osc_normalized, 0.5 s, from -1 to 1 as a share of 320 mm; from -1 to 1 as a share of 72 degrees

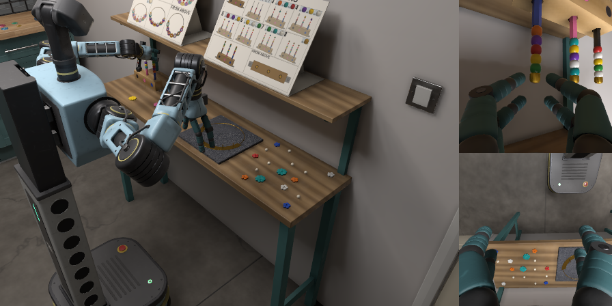R 250 -350 1072, 0 0 -100, 0 100 0, 112, tips 19 -66 131, 19 66 131, -19 66 131, -19 -66 131. L 628 478 974, 78 40 -47, -46 89 0, 26, tips 18 21 131, 19 -21 131, -19 -21 131, -19 21 131. Base. Camera -314 -1143 1706, 54 61 -58, 75 -66 1

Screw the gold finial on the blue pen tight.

[0.000, 0.000, 0.000, 0.000, 0.000, 0.000, -1.00, 0.000, 0.000, 0.000, 0.000, 0.000, 0.000, 0.000, 0.000, 0.000, 0.000, 0.000, 0.000, 0.004, 0.000, -0.002, 0.000, 0.000, 0.000, 0.69, 0.000, -0.015, -0.002, 0.000, 0.016, -0.001, 0.000, 0.012, 0.000, 0.000, -0.013, 0.000, 0.000, 0.000, 0.000]
